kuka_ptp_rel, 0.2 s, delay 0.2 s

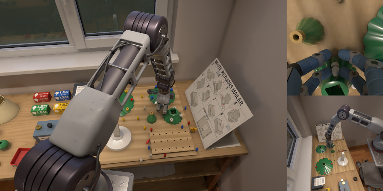R joints 20 68 86 -1 26 -11, 769 -205 60, 0 0 -100, 99 -14 0, 11, tips 18 -14 146, 18 13 146, -18 14 146, -18 -14 146. Torso joints 546. Base. Camera 68 -199 908, 68 10 -73, 12 -99 -2

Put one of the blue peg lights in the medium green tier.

PTP_REL {A1 0.10, A2 -1.23, A3 1.23, A4 0.57, A5 -0.50, A6 0.88}
GRIP(22.7)
SET_thumb({thumb_x 0.0, thumb_y -2.6, thumb_z 0.2})
SET_index({index_x 0.0, index_y 3.2, index_z -0.2})
SET_middle({middle_x 0.0, middle_y 3.6, middle_z -0.1})
SET_ring({ring_x 0.0, ring_y -3.5, ring_z 0.0})
